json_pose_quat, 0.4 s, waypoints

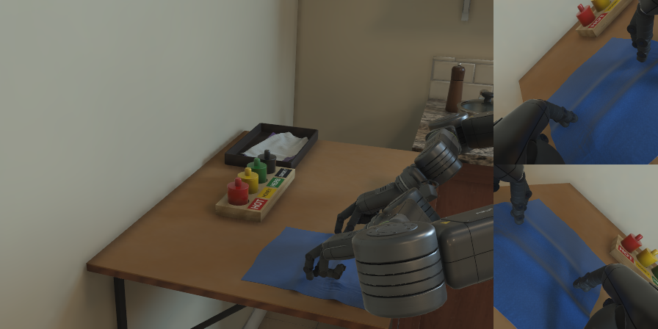R 380 -65 918, 10 2 -100, 98 19 10, 91, tips 17 -4 124, 23 100 126, 7 104 125, -10 40 66, -22 39 60. L 391 118 917, 10 -2 -99, -97 21 -10, 96, tips 15 12 122, 24 -102 126, 7 -105 125, -10 -40 66, -22 -39 59. Base. Camera 180 1085 1531, 36 -86 -36, -92 -39 1
{"right": {"position": [0.380, -0.065, 0.918], "rotation": [0.030, 0.637, 0.769, 0.039], "gripper": 0.091, "thumb": [0.017, -0.004, 0.124], "index": [0.023, 0.100, 0.126], "middle": [0.007, 0.104, 0.125], "ring": [-0.010, 0.040, 0.066], "little": [-0.022, 0.039, 0.060]}, "left": {"position": [0.391, 0.118, 0.917], "rotation": [0.032, -0.628, 0.777, -0.040], "gripper": 0.096, "thumb": [0.015, 0.012, 0.122], "index": [0.024, -0.102, 0.126], "middle": [0.007, -0.105, 0.125], "ring": [-0.010, -0.040, 0.066], "little": [-0.022, -0.039, 0.059]}, "base": [0.000, 0.000, 0.000]}

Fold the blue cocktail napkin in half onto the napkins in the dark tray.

{"right": {"position": [0.377, -0.068, 0.918], "rotation": [0.031, 0.637, 0.769, 0.040], "gripper": 0.093, "thumb": [0.014, -0.006, 0.123], "index": [0.024, 0.104, 0.125], "middle": [0.007, 0.105, 0.125], "ring": [-0.010, 0.040, 0.065], "little": [-0.021, 0.039, 0.059]}, "left": {"rotation": [0.033, -0.628, 0.777, -0.042], "gripper": 0.094, "thumb": [0.016, 0.005, 0.123], "index": [0.024, -0.104, 0.125], "ring": [-0.010, -0.040, 0.065], "little": [-0.021, -0.039, 0.059]}}
